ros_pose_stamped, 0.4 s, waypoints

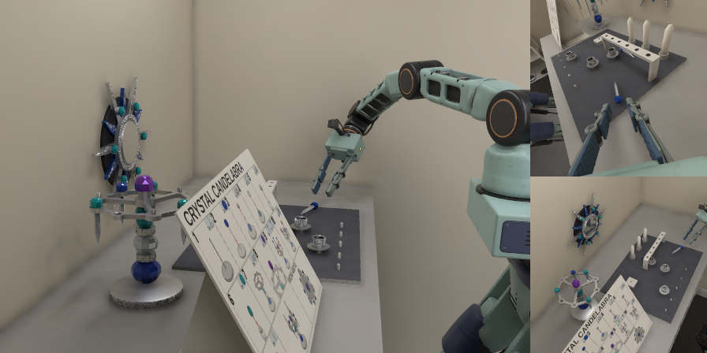R 427 -425 861, 33 68 -66, 90 -43 1, 34. Base. Camera 338 1184 1268, 15 -96 -23, -99 -16 2
pose: {position: {x: 0.4271, y: -0.4248, z: 0.8614}, orientation: {x: -0.769, y: -0.486, z: -0.353, w: 0.219}}
gripper: {position: 0.0343}
base: {forward: 0.0000, left: 0.0000, turn_left: 0.000}

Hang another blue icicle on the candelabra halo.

pose: {position: {x: 0.4423, y: -0.3936, z: 0.8326}, orientation: {x: -0.767, y: -0.485, z: -0.354, w: 0.225}}
base: {forward: 0.0000, left: 0.0001, turn_left: 0.000}
